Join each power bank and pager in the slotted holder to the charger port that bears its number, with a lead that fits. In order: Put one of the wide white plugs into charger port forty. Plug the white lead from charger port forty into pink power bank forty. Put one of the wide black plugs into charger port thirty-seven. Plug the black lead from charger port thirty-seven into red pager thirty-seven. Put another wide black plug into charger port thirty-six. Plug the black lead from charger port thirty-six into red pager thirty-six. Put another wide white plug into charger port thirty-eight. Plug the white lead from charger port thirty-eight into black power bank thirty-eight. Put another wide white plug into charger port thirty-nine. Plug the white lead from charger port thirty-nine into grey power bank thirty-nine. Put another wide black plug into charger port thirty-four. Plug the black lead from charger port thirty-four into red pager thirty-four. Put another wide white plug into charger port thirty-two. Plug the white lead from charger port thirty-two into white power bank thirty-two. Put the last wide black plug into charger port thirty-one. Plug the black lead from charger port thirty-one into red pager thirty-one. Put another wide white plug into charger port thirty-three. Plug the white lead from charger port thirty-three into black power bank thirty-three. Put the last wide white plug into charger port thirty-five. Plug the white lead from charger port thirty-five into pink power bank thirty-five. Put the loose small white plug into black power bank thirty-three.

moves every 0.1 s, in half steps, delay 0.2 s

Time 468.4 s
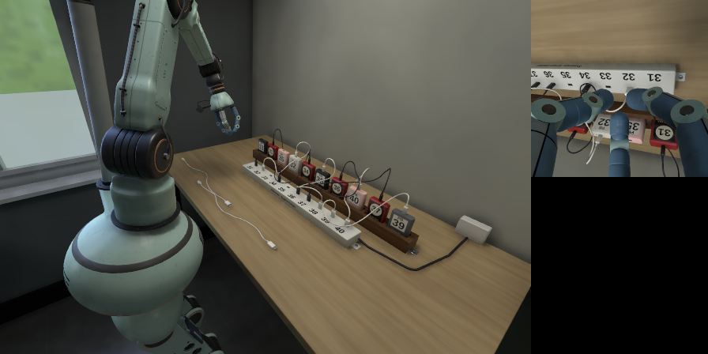C528 R471582489531593481501520598014t500485647i513508647m487508647e442477428

R497538463470478502500
R495536465470478502500
R495538465472476503500
R497540463472476503500
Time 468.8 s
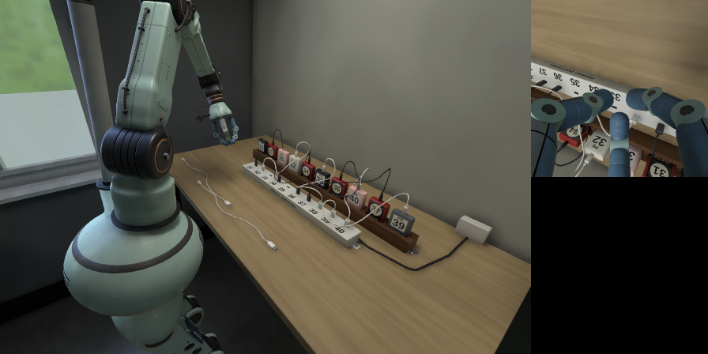C528 R470589481533589468486538591014t500485647i513508647m487508647e443480432

R497544460472478503500
R495548459472478503500
R494554455472478503500
R495566451475478503500
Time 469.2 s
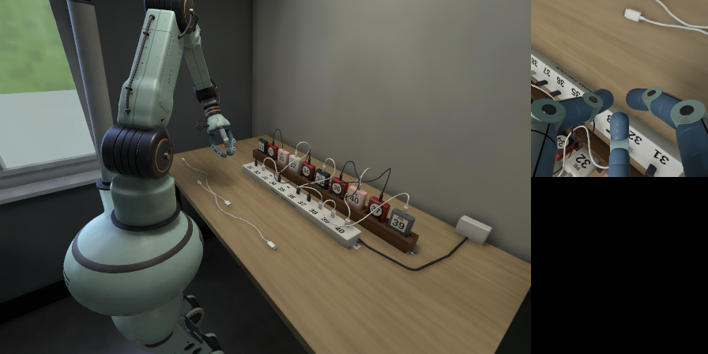C528 R470598473538582456470556577014t500485647i513508647m487508647e442484439

R495580445477480503500
R494588444480484503500
R494584449484488502500
R497552469492494500500
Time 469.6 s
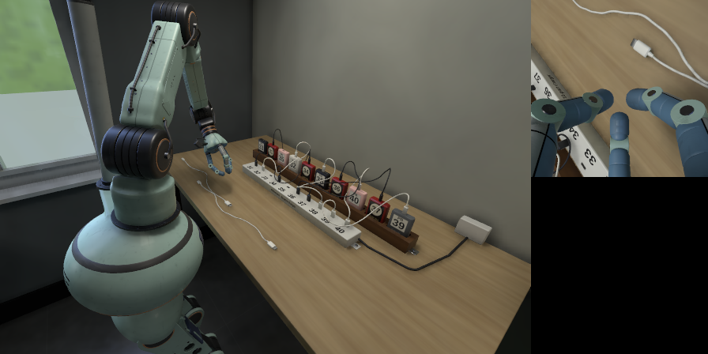C528 R468616459544573447457569558014t500485647i513508647m487508647e441494451

hold
hold
hold
R500528477500502500500
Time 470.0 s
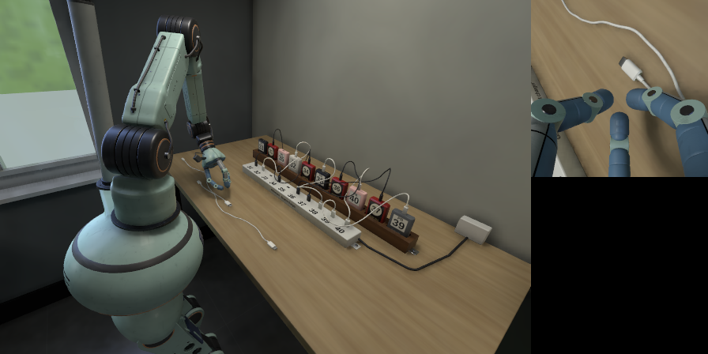C528 R468622455545570445455571554014t500485647i513508647m487508647e441499455

R502552458500506500500
R502546466
R503526486
R500516497
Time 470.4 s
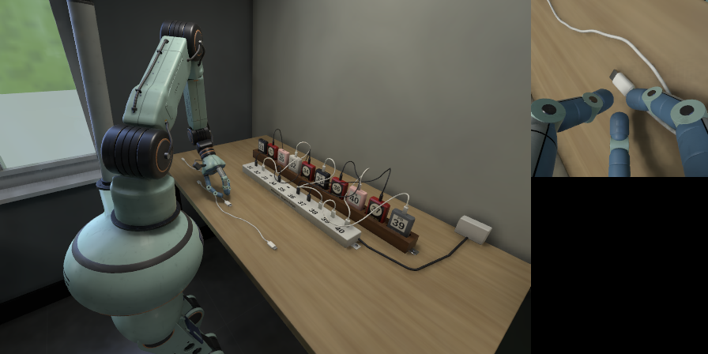C528 R468630450544570444457571555014t500485647i513508647m487508647e442503458

R501512499
R501510499
R501506499
R501504499
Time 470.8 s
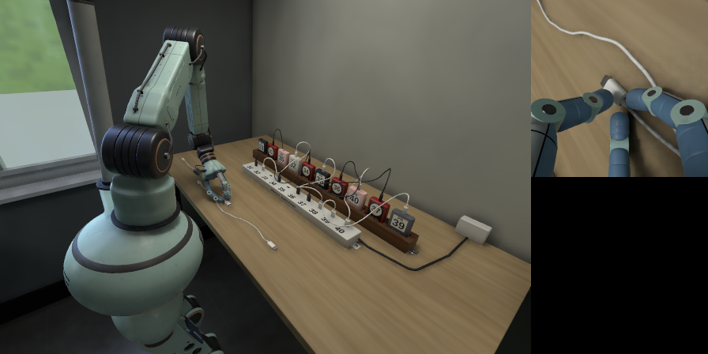C528 R469633449544570444457571555014t500485647i513508647m487508647e443505460

R503502497
R504502496i500501500m500501500
R504502496
R503504497
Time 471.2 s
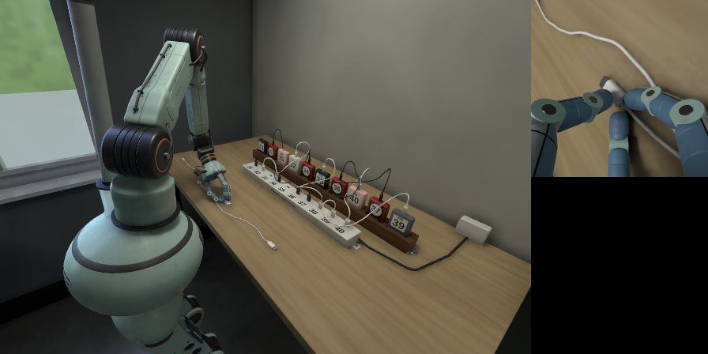C528 R469633448544571444457571556013t500485647i513507647m487507647e443505460

R501506499
hold
Ri501503501m499503501
R501504499m499504501
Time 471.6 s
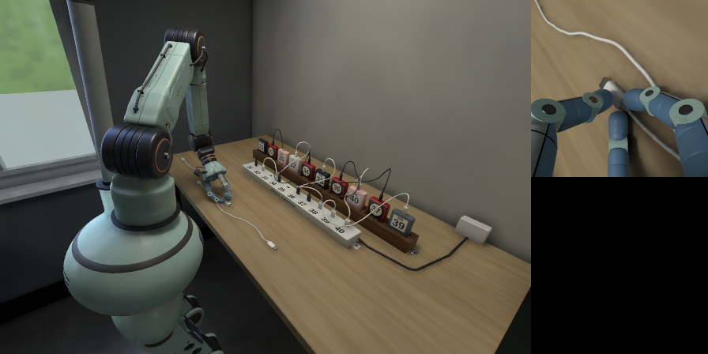C528 R469634448544571444456571556012t500485647i512505645m488505646e443506460

Ri502504501
Ri502505501m498505501
R501506499i502505502
R500508497i502506502m498506502
hold
Ri503507503m499507503
Ri503508503m499508503
Ri504508504
Rt500505500i499503503m503504502
R501508499i498501502m504501501
Rt500505500i496500501m505500501
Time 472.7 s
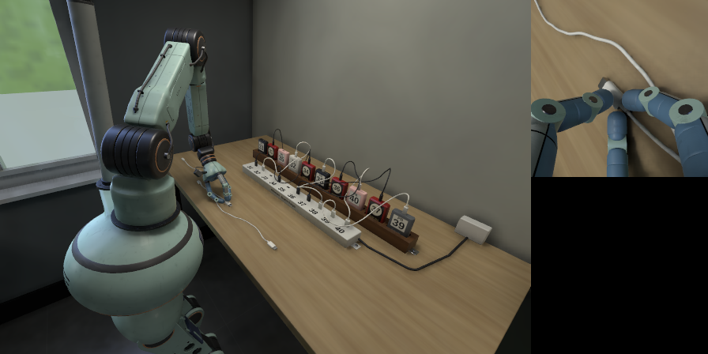C528 R469634448544571444456571556011t500485647i511505646m487505646e443506460

R503508497t500505500i495500501m505500501
Rt500505500i495501501m504501501
Rt500505498i495501498m505501498
Rt500509496i491498496m509498496
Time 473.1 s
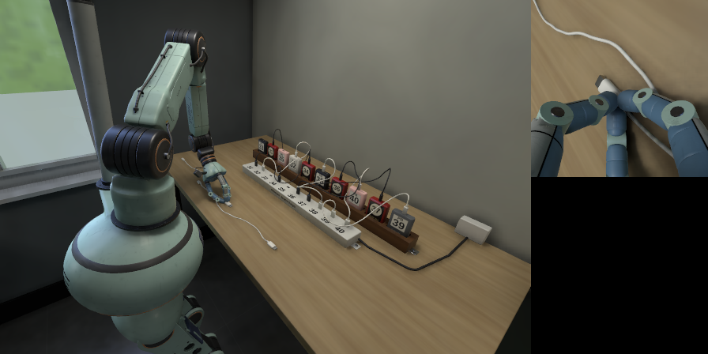C528 R469634448544571444457571556002t500490648i508501646m492501646e443506460

Rm510498496
R501508499
hold
hold
hold
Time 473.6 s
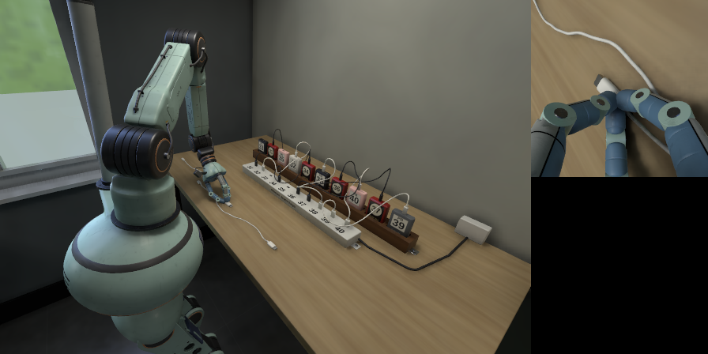C528 R469634448544570444457571555001t500490648i508500647m492500647e443506460

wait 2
R503506497
R503500497
R503492497
R503484497
R501478499i491497495
R500468500t500507496
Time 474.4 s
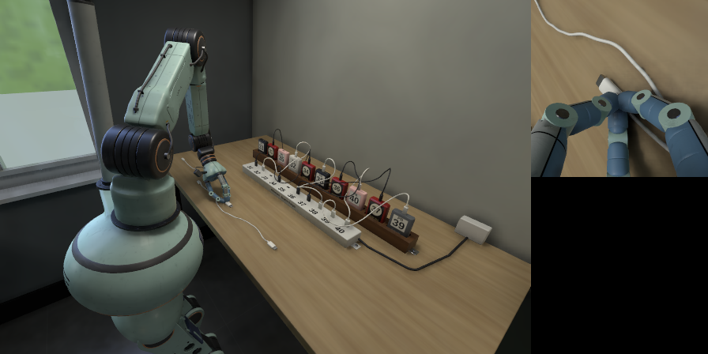C528 R469633448544571444456571556000t500492647i507502647m493503647e443505459

R499458501
R500450500
R500452500m509496495
R500470500
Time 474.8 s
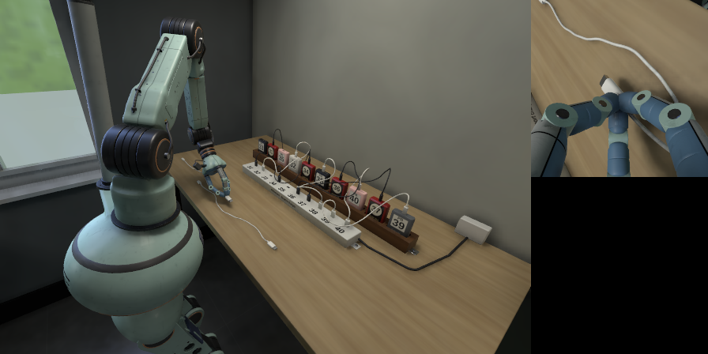C528 R469624448544571444456571556000t500493647i507503647m493503647e443498454

hold
hold
hold
hold
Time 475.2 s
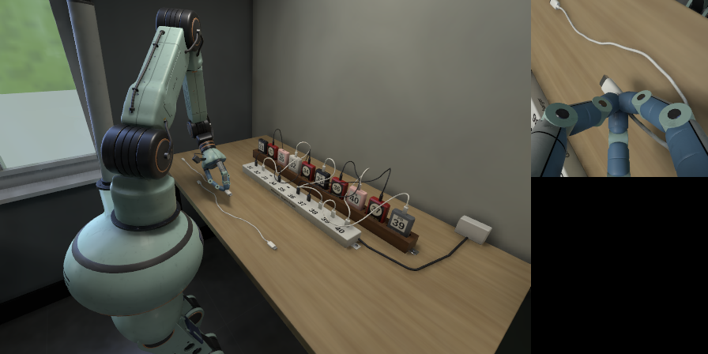C528 R469620448544571444456571556000t500493647i507503647m493503647e442495451

R504496504510512504500
R509492506520524508500
R513490507523528511500
R513490507523528511500
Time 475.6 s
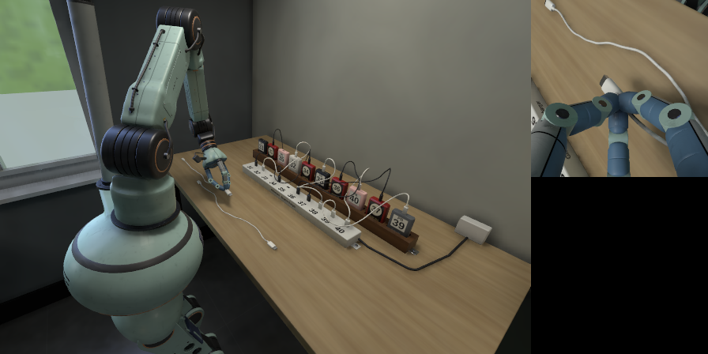C528 R469620449539574445459567561000t500493647i507503647m493503647e443494450

R511490508523528508500
R510490507524528507500
R510490507524526507500
R513490507526526508500
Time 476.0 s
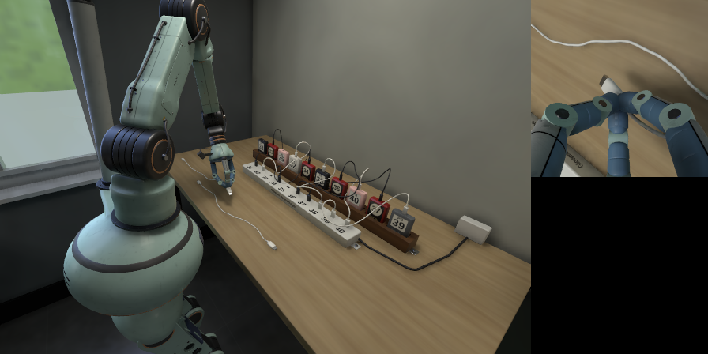C528 R472618450521586454471550581000t500493647i507503647m493503647e451487440

R513490507524526507500
R513490507524528507500
R511490508523528505500
R513490510524528504500
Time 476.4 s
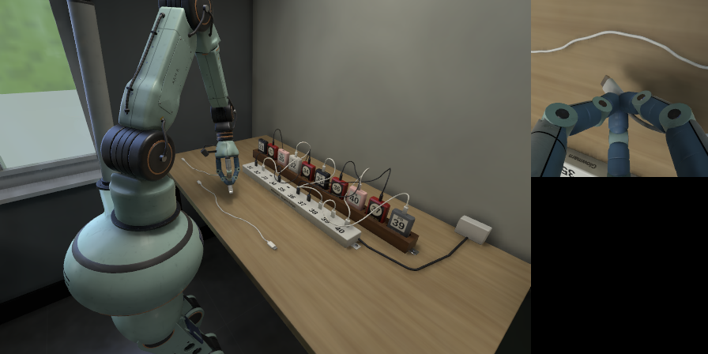C528 R474616452510593466484535592000t500493647i507503647m493503647e453483433

R511490508524526504500
R511490508524528504500
R513490510524528501500
R514490511525528500500
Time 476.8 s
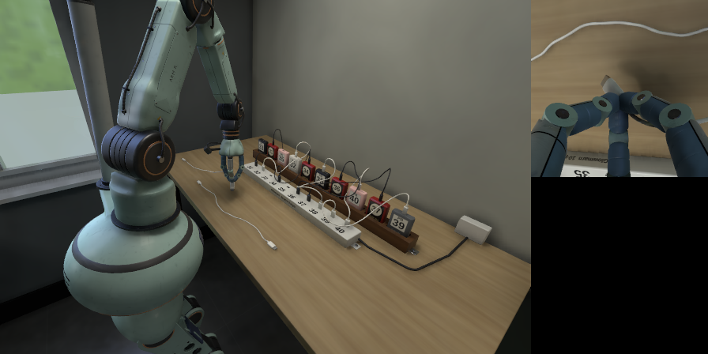C528 R476614455501599484506516599000t500493647i507503647m493503647e456478423

R516490513525528500500
R517492514524528498500
R519492515523526497500
R517492517524528495500
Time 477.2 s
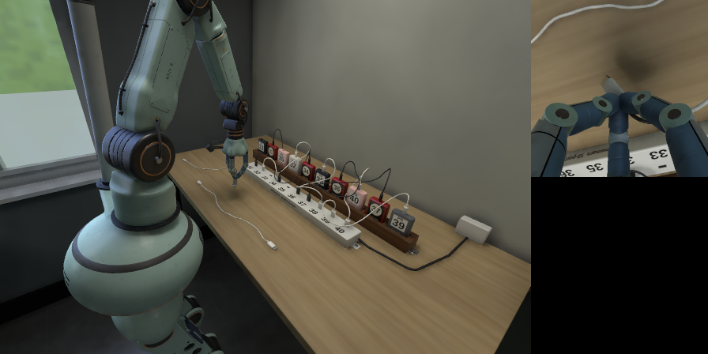C528 R480612458500600503527497596000t500493647i507503647m493503647e456475417

R520492520524528495500
R521494521523528494500
R524496524523528491500
R526496525521528490500
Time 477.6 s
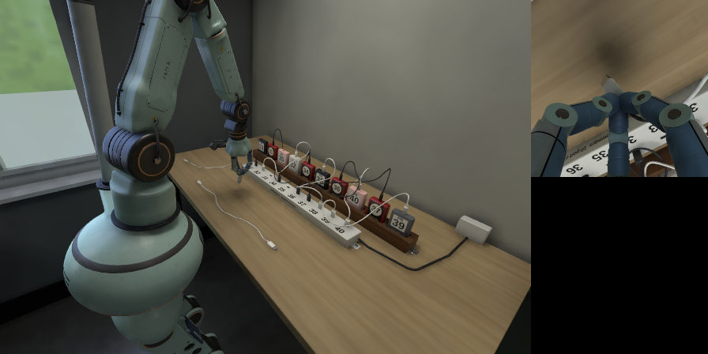C528 R484610462505598518544482588000t500493647i507503647m493503647e456474414

R530498529521528487500
R532498534520528486500
R534500536518528484500
R537500539517528483500
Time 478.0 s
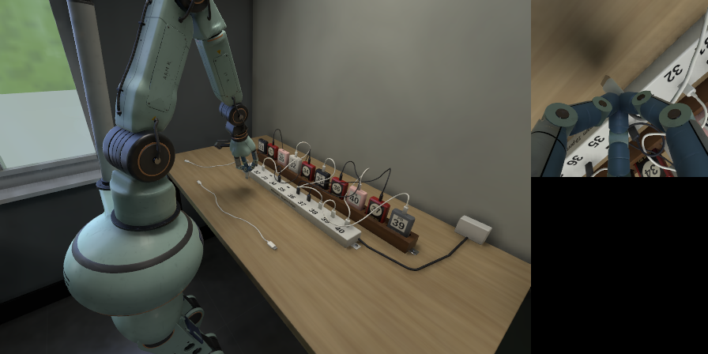C528 R491609469520593532560463571000t500493647i507503647m493503647e456475415

R543502545514528480500
R549506547512528479500
R560512553511524483500
R566516556510520487500
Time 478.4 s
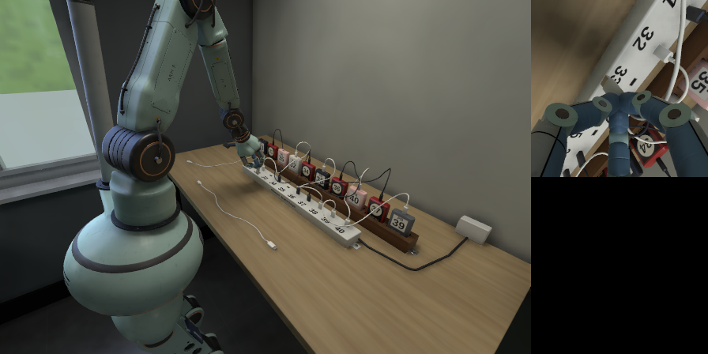C528 R501610479540585535567447552000t500493647i507503647m493503647e458479423

R546512536506512491500
R516504515
hold
R497500500501500499500
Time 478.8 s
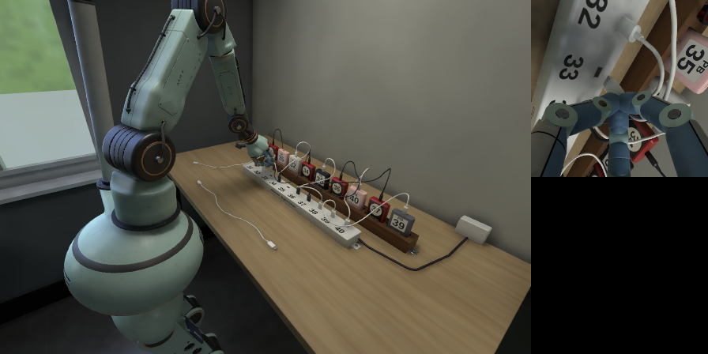C528 R511612486548581534568441543000t500493647i506503647m493503647e462484430

hold
R500500500
hold
hold
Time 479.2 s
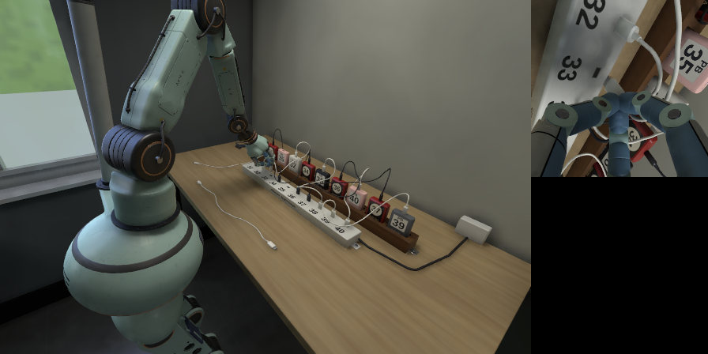C528 R511612486549580534568440543000t500493647i506503647m493503647e462484431

hold
R506506497493494510500
R511512497487488516500
R507512498492490511500
R501510501
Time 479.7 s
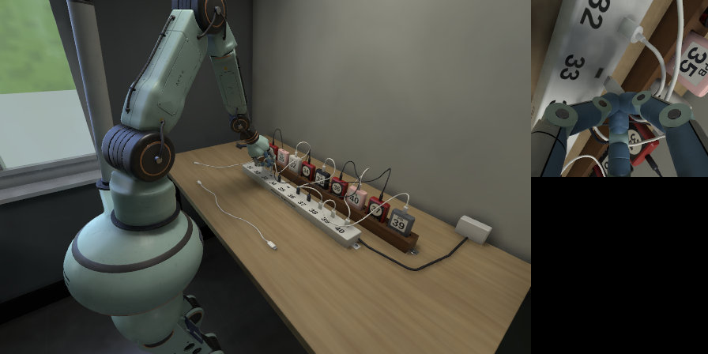C528 R512614486542585532569447549000t500493647i506503647m493503647e464484430

R500506500
hold
hold
hold
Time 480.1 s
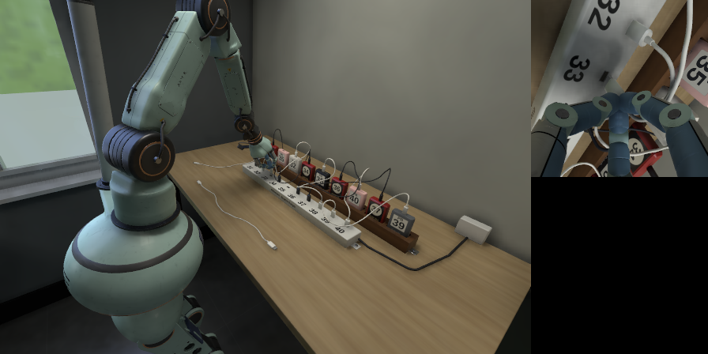C528 R512615486540586532569448551000t500493647i506503647m493503647e465485430

R499504501
R499506501
R500506500
R500506500
R500506500
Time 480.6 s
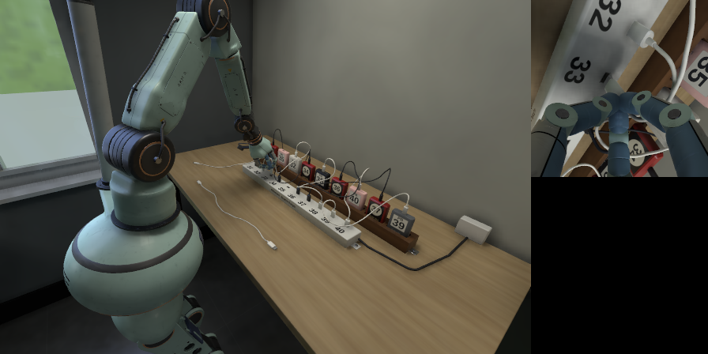C528 R512616486540586532569448551000t500493647i506503647m493503647e465486431

R500506500
hold
hold
hold
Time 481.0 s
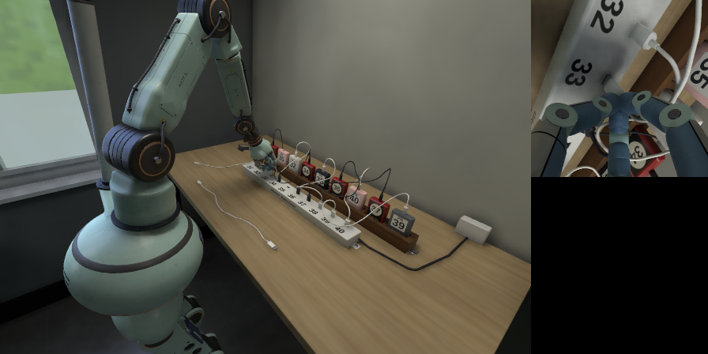C528 R512617486540586532569448550000t500493647i506503647m494503647e465486431

R499504499
R499506499
R497510497
R497514497
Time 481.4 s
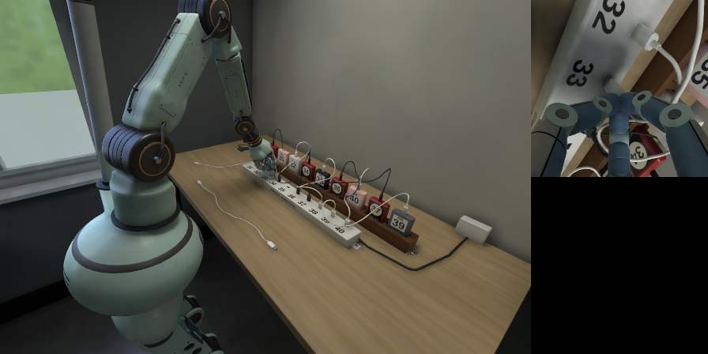C528 R512617486540586532569448550000t500493647i506503647m494503647e465486431

R496518499
R496522499
R500522497
R500522497i492495496
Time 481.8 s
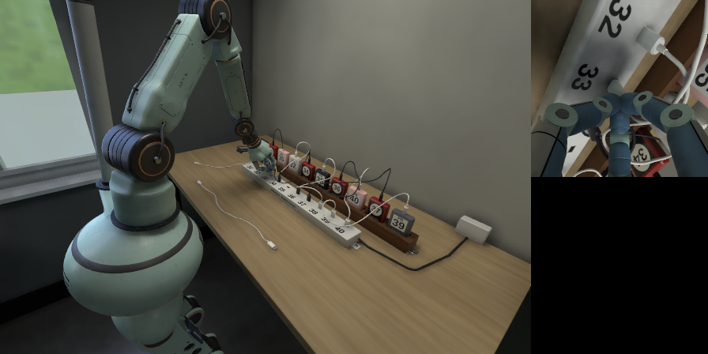C528 R511619485541585533569448550000t500493647i506504646m494505647e466487433

R499524499
R499524501
R499522504
R500518508
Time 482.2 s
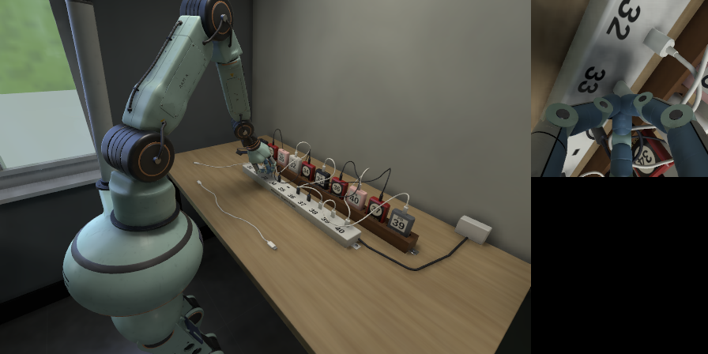C528 R510620484541585533569447550000t500494646i505505646m492506648e467488433

R503502508t500507497i491495495m510495495
R503500506t500505498i495498498m506498497
R503496503t500504498
R504492501m505499497
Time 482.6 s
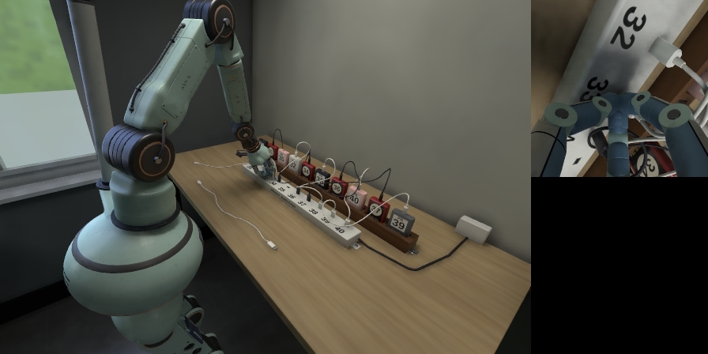C528 R510623485540586532569448550000t500492647i506503646m493502647e467489435

R504486501i495499497
R504482501
R504484504
R504488504t500504498
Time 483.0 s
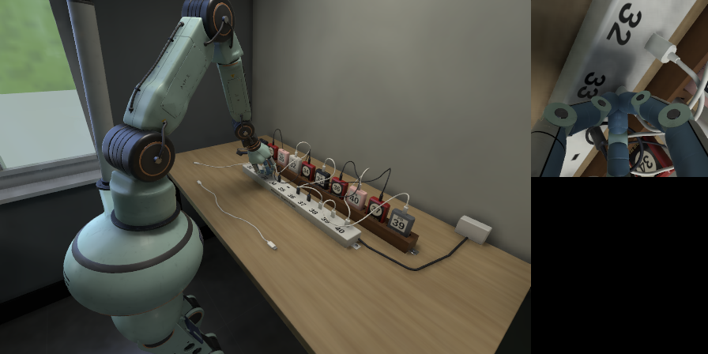C528 R511620485540586532569449551000t500492647i506503646m493502647e466488433

Ri496499498
hold
R499502499
R499504499
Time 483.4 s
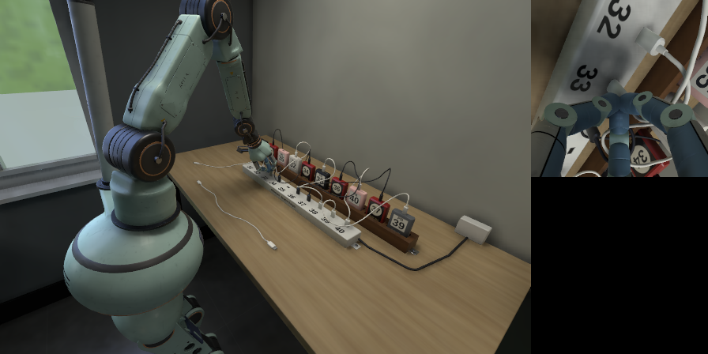C528 R511619485540586532569448550000t500493647i506504647m493504647e466487432

hold
hold
Ri495498498
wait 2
Rt500500498i498499498m502499498
Rt500495499i503502499m497502499
Rt500492500i507504500m494504500
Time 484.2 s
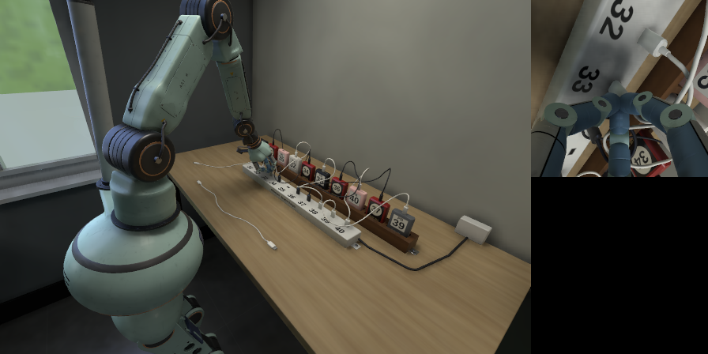C528 R511619485540586532569448550000t500493647i506504647m493504647e466487432

hold
Rm496503501
hold
hold
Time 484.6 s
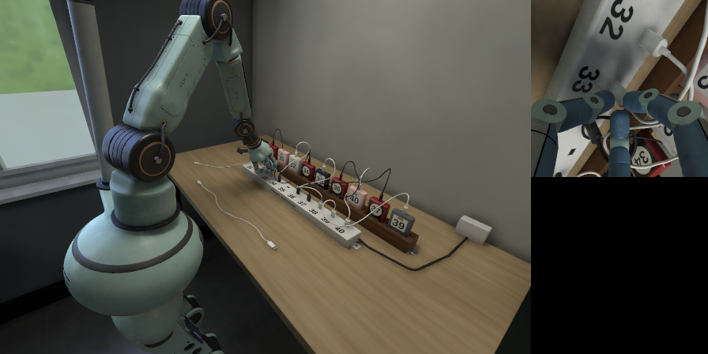C528 R511619485540586532569448550013t500485646i512507646m488507646e466487433

hold
R499496499t500501500
R497492497
R493484493
R487474490
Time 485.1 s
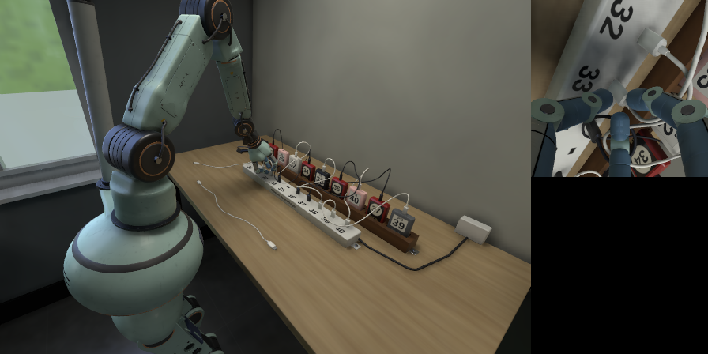C528 R511619485540586532569448550015t500485646i513508647m487508647e466487432

R483462486
R479452482501502501500
R477450480507510510500
R476454482514516520500
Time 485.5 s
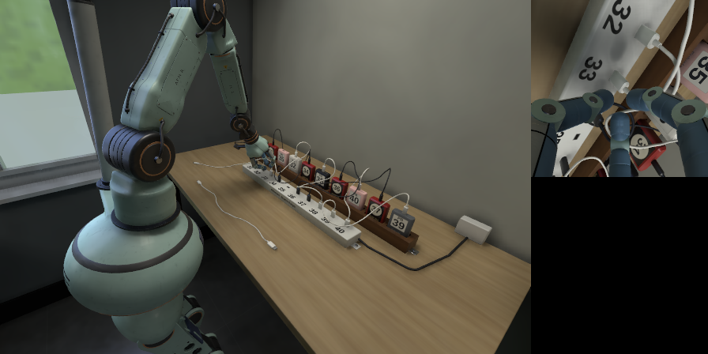C528 R508612483540586532569448550014t500485646i513508647m487508647e462483428

R477462489519520524500
R473470496517520525500
R472480503512516522500
R475490509509510520500
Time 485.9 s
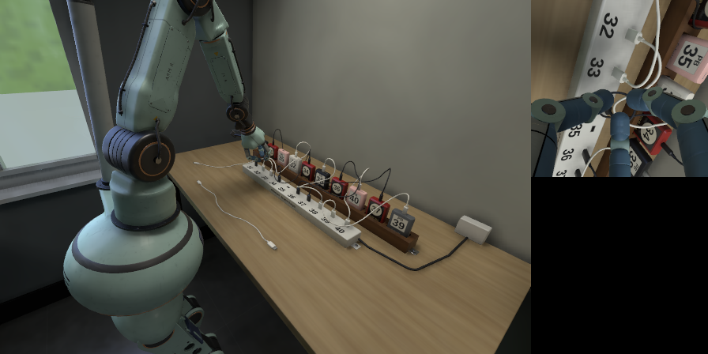C528 R502603480533587537581454536014t500485646i513508647m487508647e457476417

R485498507504506513500
R492498506503504506500
R490498504503502506500
R485498507504504510500
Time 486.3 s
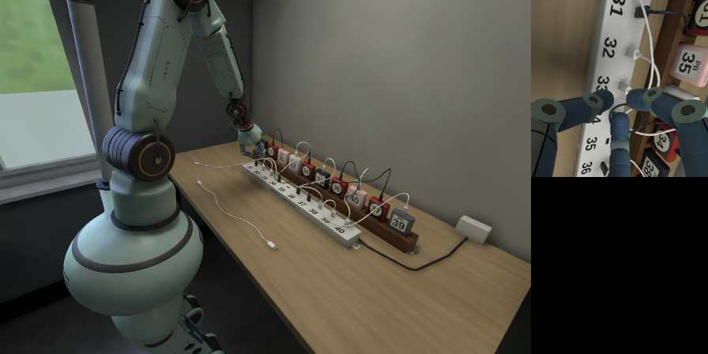C528 R497600481525588540589463526014t500485646i513508647m487508647e455474414

R471500516506508520500
R457502527507510530500
R448504533506512534500
R447506535505512535500
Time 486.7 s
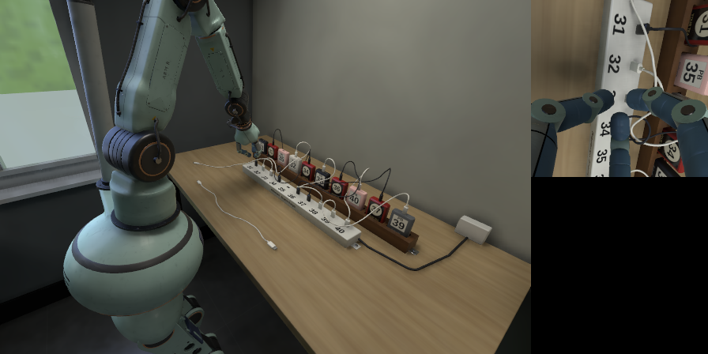C528 R492600484517589543593472521014t500485646i513508647m487508647e455474414

R445508536502512535500
R447508537500510537500
R447506537499510535500
R444508537498510537500
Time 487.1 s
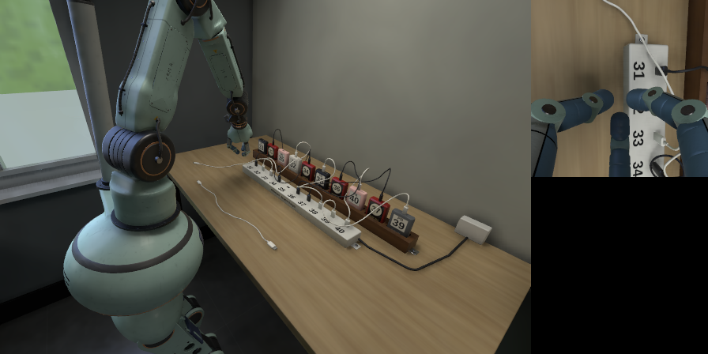C528 R480602491498590544599496512014t500485646i513508647m487508647e455475418

R444508537496510535500
R445508539495510537500
R445508539493510535500
R445510539491510535500
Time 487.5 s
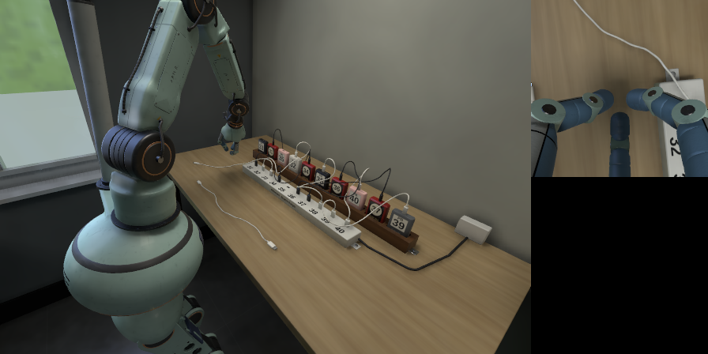C528 R468604500478588543597522504014t500485646i513508647m487508647e457479425

R444510537489508534500
R444510537486506534500
R443514539485506533500
R440522542485504533500
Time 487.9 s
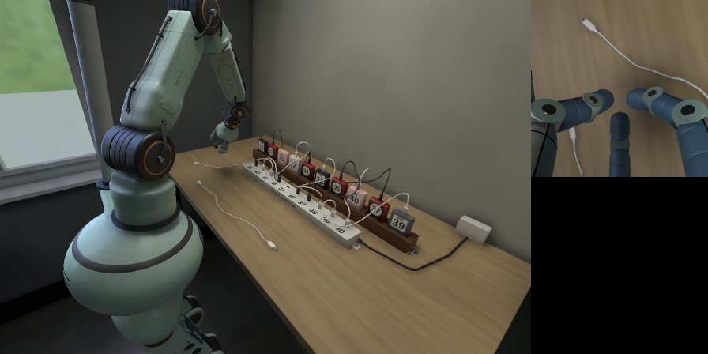C528 R453606509456582537587549493014t500485646i513508647m487508647e459486436

R438534543482504533500
R437548545479500530500
R438564543480498523500
R444570537485496519500
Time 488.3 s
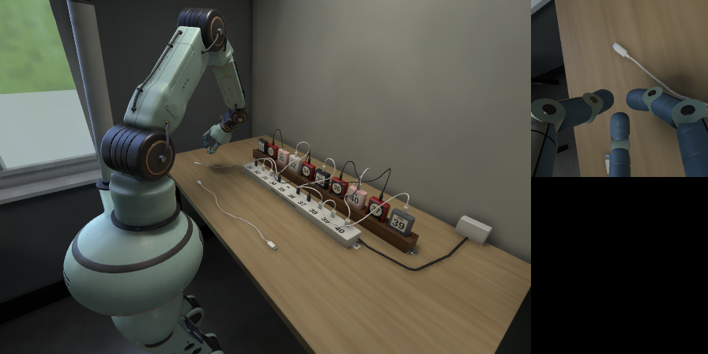C528 R441611517441575529575565484014t500485646i513508647m487508647e460494445

R468544522493498510500
R490516507
hold
hold
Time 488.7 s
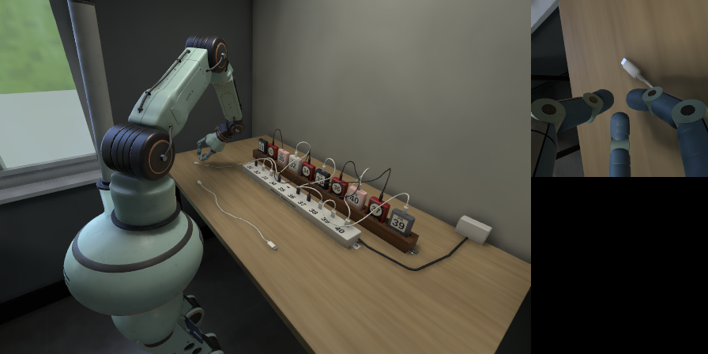C528 R432622523432571520568571479014t500485646i513508647m487508647e459510458

R486526520500502500500
R475552537500504500500
R479548530
R492526511
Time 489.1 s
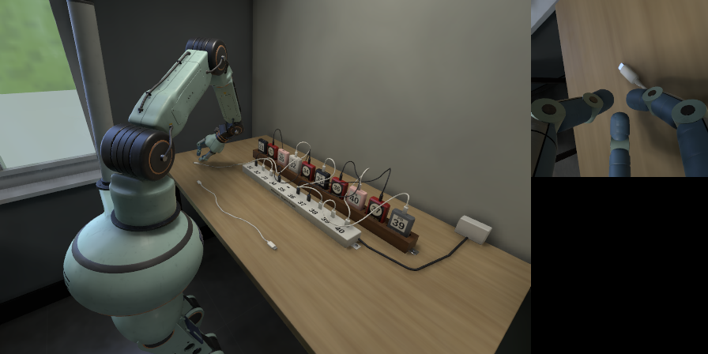C528 R430626525433571521568571479014t500485646i513508647m487508647e459511460

R497516500
R499512499
R499508501
R497506503
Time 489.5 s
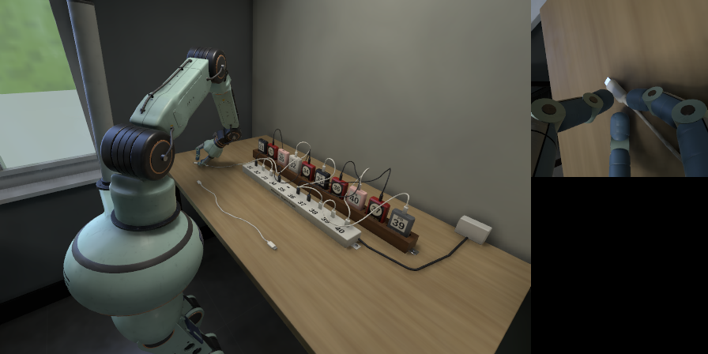C528 R428632528433571522567571478014t500485646i513508647m487508647e457518464

R496504501
R494502500
R494502500
R494502503m499500500
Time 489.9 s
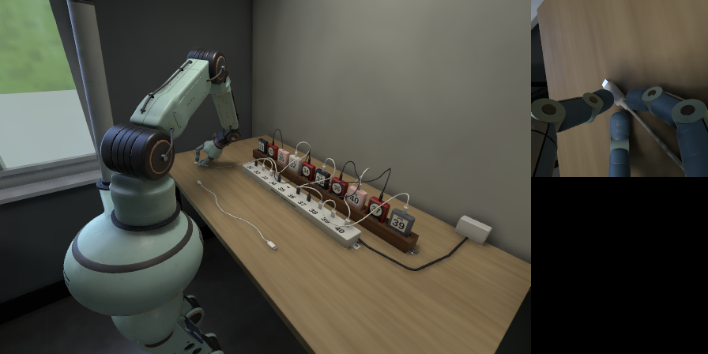C528 R427633528433571522567571478014t500485646i513508646m487508647e457519464

R496504501
R499506501
R500506500i500500501
Ri500501501
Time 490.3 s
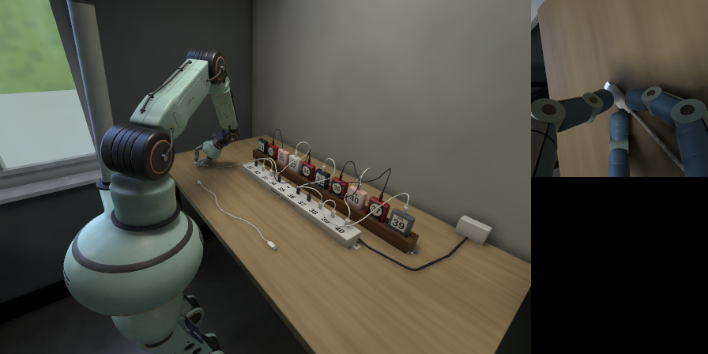C528 R426633529433571522567571478013t500485646i513507646m487507646e457519465

Ri501502501
Ri501503501m499503501
hold
R500506500i501504501m499504502
hold
R499508501i501505502m499505502
Ri501506502
Ri502506502m499506502
Ri502507502m499507502
Rt500505500i497502502m503503502
Ri496500501m504501501
R499510501t500505500m504500501
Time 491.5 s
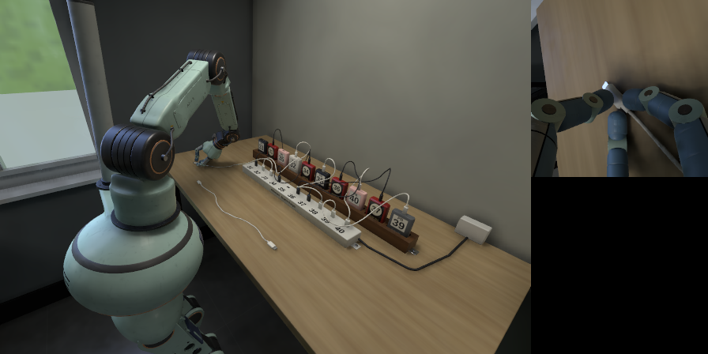C528 R427634529433571522567571479011t500486646i512505646m487505646e457520465

R499510501t500505500i495499500m505500500
Rt500505500i496500501m505501501
R499508499t500506500i496500501m505501501
Rt500501499i499503500m506500500
